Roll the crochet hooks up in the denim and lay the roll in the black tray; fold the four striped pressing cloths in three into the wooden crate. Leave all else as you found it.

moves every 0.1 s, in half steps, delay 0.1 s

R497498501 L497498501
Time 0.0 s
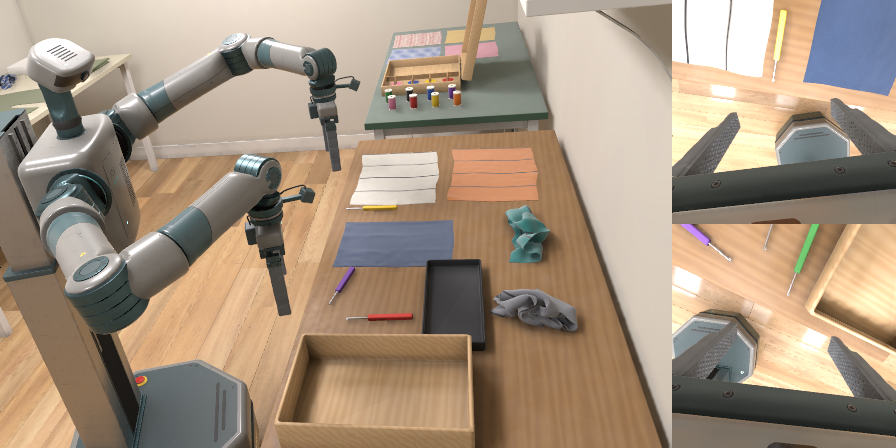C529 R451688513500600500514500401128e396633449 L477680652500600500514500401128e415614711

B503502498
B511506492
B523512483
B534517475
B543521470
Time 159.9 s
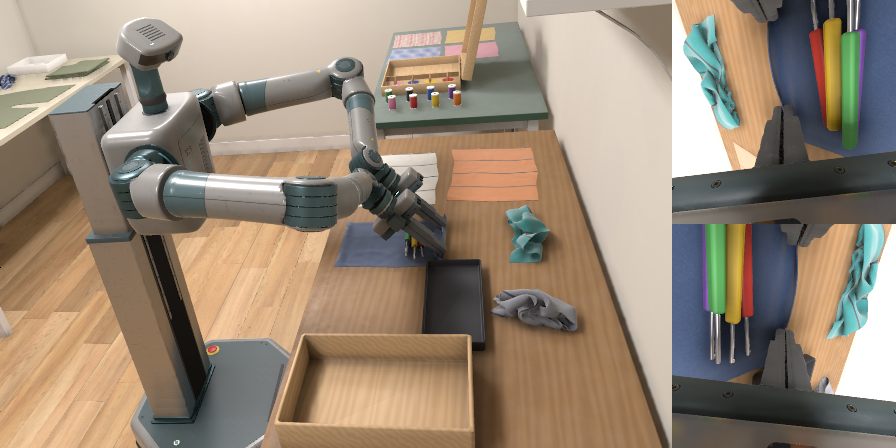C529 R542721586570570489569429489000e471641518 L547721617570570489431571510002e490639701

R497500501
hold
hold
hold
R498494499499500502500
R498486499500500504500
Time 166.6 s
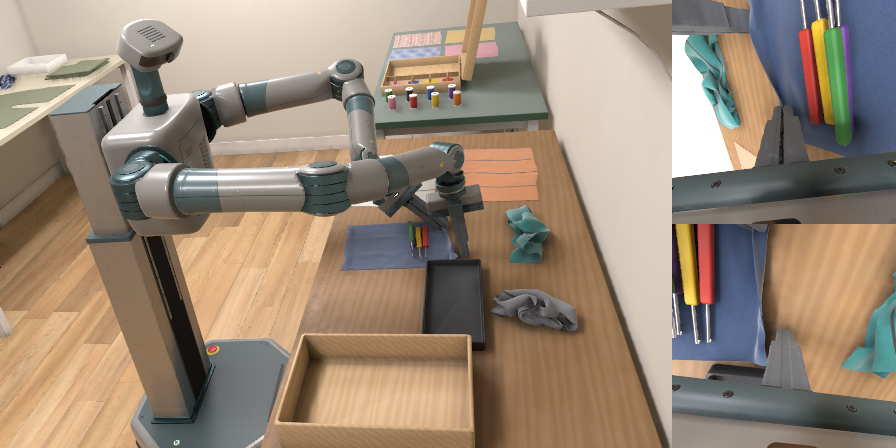C529 R555724584514599498599486492000e477642536 L547722617571569489431572510002e490640702

L495486502
L490480502
L488476501
L486476502
L483476503498498499500
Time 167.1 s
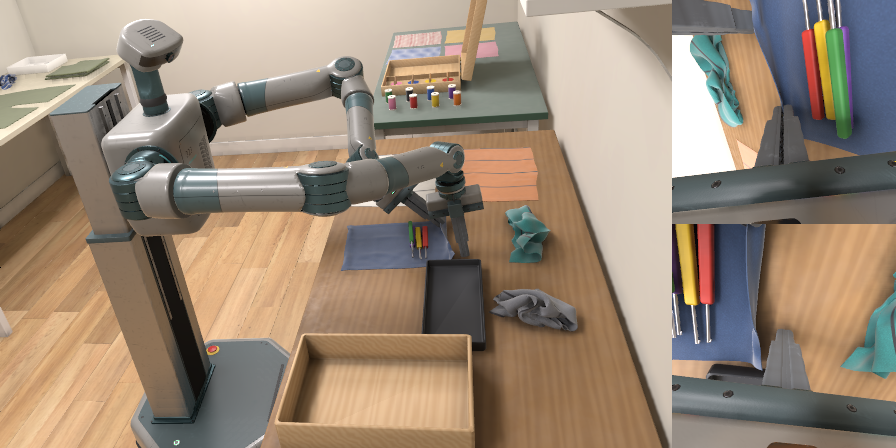C529 R555724584514599498599486492000e477642536 L545718617571569489431572510002e490638703

L479478504496496498500
L476478505497496497500
L474478504495496496500
L476480505
L479484502496496498500
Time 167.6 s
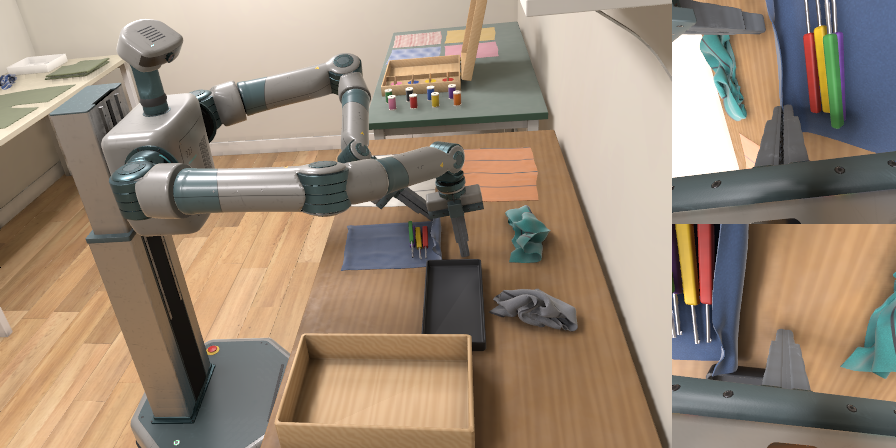C529 R555724584514599498599486492000e477642536 L541714618573568489433574506002e490637705

L486488502496498498500
L491494500
L496496500
hold
hold
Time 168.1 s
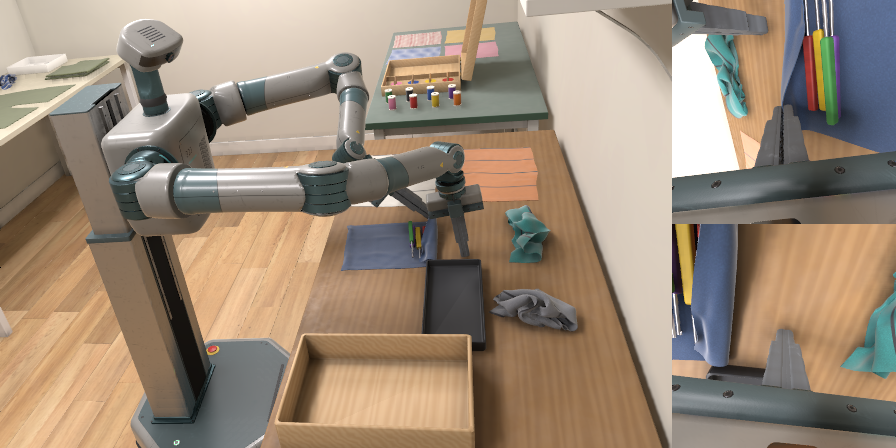C529 R555724584514599498599486492000e477642536 L539713618573567488433574505002e489637705

hold
hold
hold
hold
R493498501 L496498500
R488498501 L490498502501500498500
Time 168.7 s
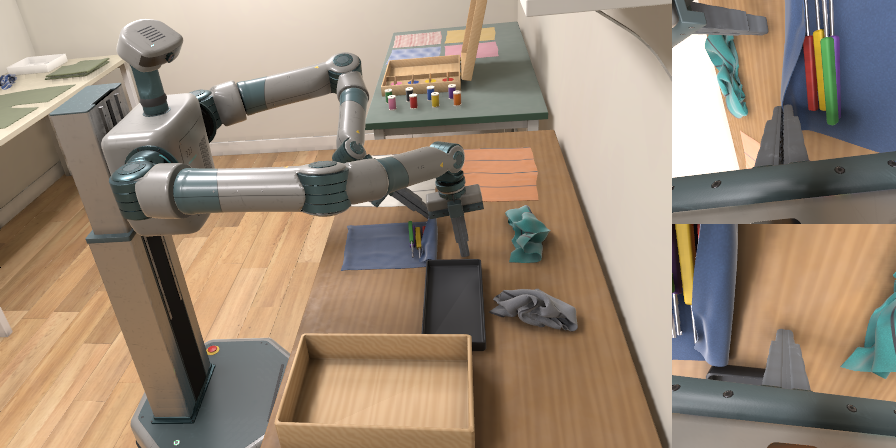C529 R555724584514599498599486492000e477642536 L539712618573567488433574505002e489637705

R481498503 L484496502500500496500
R475496502 L481496504
R468496503 L477496503498500495500e500502500
R465496504 L474496504498500495500
R464496506e497492488 L472496503500498496500
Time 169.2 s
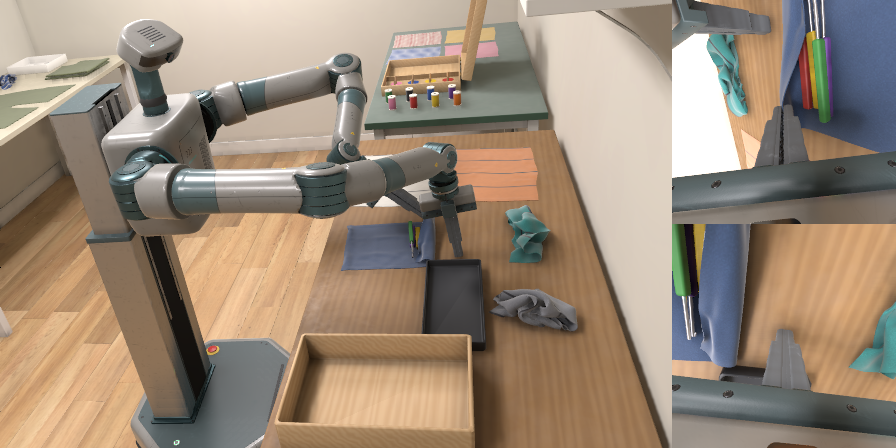C529 R550724585514599498599486492000e476641532 L535712619575565488435576504002e489637706

R467496505 L474498504500498496500
R469496506 L476500505501500494500
R469498506 L476502505499500493500
R469498506 L476504505499500493500
R470498504 L476506505499500493500
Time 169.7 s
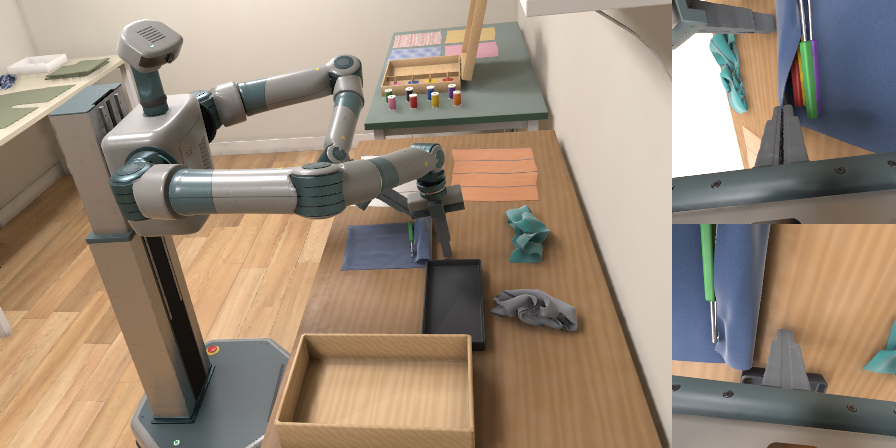C529 R543724586514599498599486492000e475639528 L530713620578561488439579504002e490639705

R472498503 L479504504
R477496503 L481504503500500496500
R481496504 L484504502500500496500
R483494503 L487504501
R486494502 L488504501
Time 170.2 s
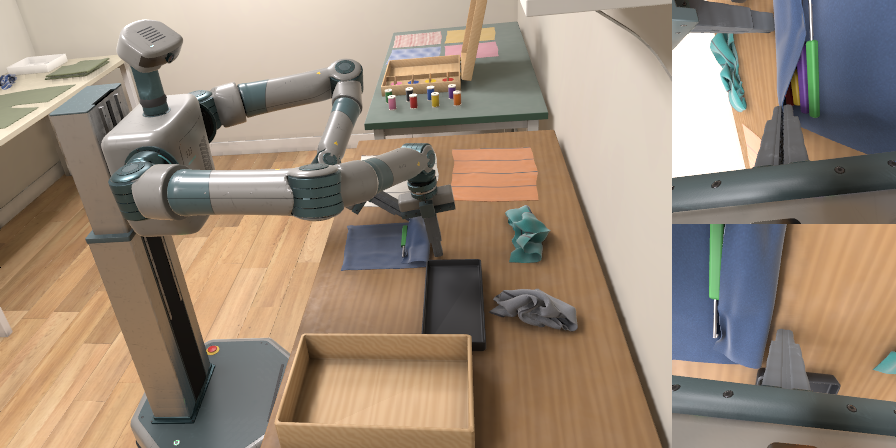C529 R538723586514599498599486492000e474638525 L526714620580558487442581503002e490642704

R487494501 L488502501499500497500
R488494501 L488502501
R490494502 L490502502
R493494501
R493496501 L495500502
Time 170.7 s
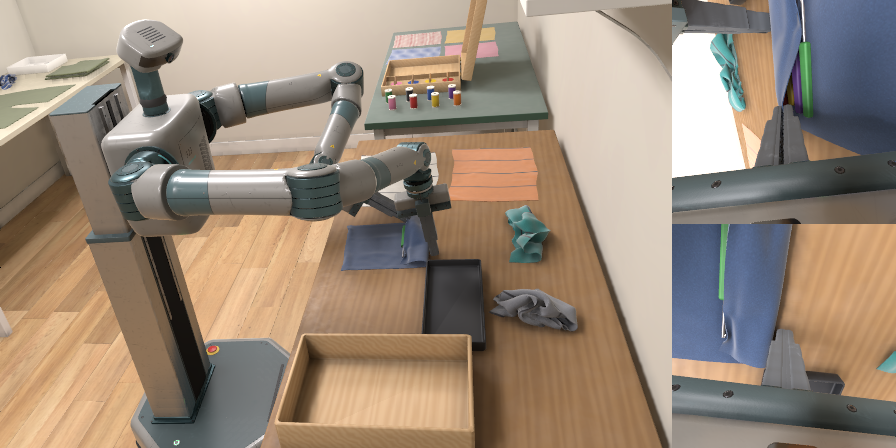C529 R537722587514599498599486491000e473638524 L524715620581558487442582503002e490643704

hold
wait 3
L498500499
L498504499
L496510500
L496514500
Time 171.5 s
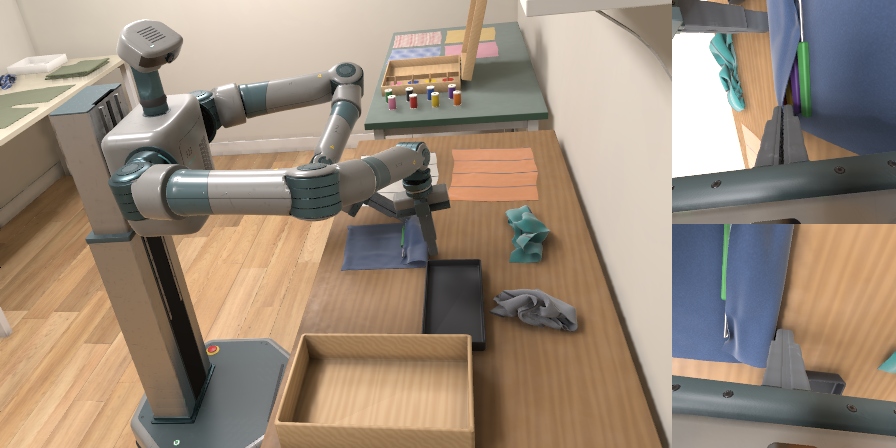C529 R536722587514599498599486492000e473638524 L524716620581558487442582503002e490644704

L496512500
L497510501500500500510e501502494
L500502500500500500507e501496494
L500496500501500498504e500496496
L503492499
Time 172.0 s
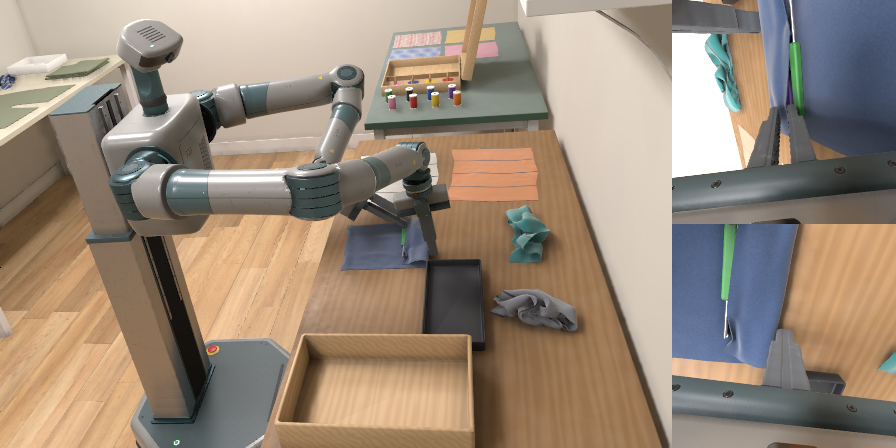C529 R536722587514599498599486492000e473637524 L524718620581558487442582503008e490645703

L504490500500500500507
L504490500
L504492502
hold
hold
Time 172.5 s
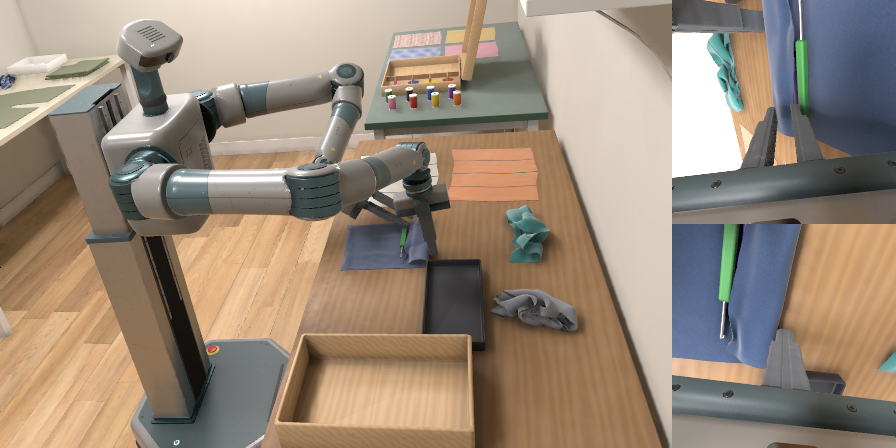C529 R536722587514599498599486492000e473637524 L525716620581558487442582503021e490643704

L494498499
L489498500
L482498501
L479496504
L473496506
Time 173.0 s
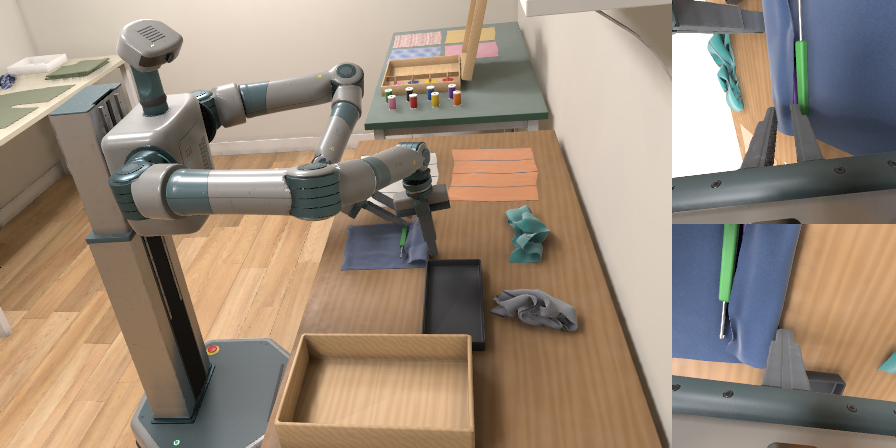C529 R536722587514599498599486492000e473637524 L523716620581557487442582503021e490644704

L472496505
L473496506
L477496503
L481496503502500505500
L486494502503500512500
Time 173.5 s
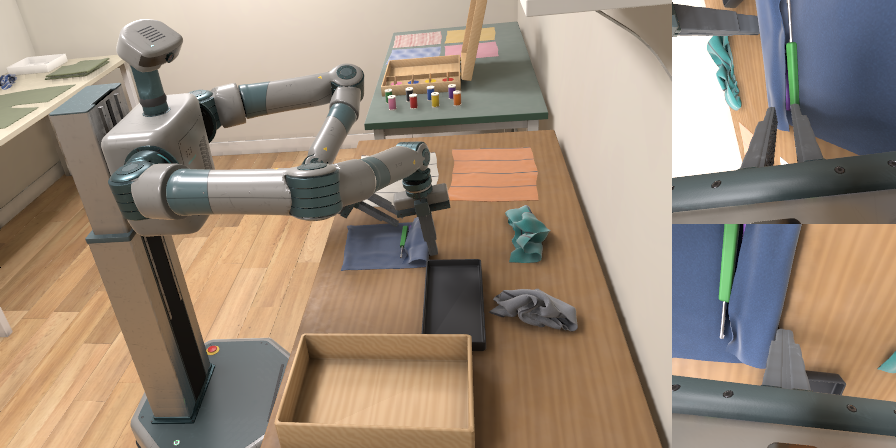C529 R536722587514599498599486492000e473637524 L518716621581558487442582503021e490645703

L488490501503500523500
L490488502506500531500e494454517
L490486502506500536500e494446519
L490486502505500537500
L491488500505500533500
